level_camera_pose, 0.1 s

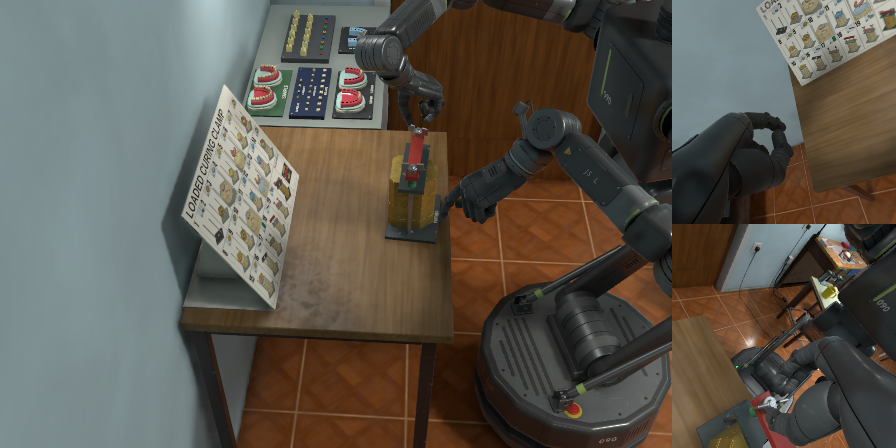R 149 983 1321, 0 100 0, 91 0 41, 25, tips 15 27 124, 24 67 126, 6 66 125, -10 40 66, -21 39 60. L 231 966 991, 0 100 0, 99 0 15, 0, tips 33 -78 94, 29 -110 121, 6 -41 64, -10 -38 58, -22 -38 54. Base. Camera 1219, -2 70 71, 100 3 0
R537746580500600500591500541025t500500500i500500500m500500500r500500500l500500500 L558741498500600500599500515000t500500500i500500500m500500500r500500500l500500500 B500500500

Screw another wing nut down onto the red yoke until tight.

R538751580500600500593500537025m500500499l500499500 Lm500501500
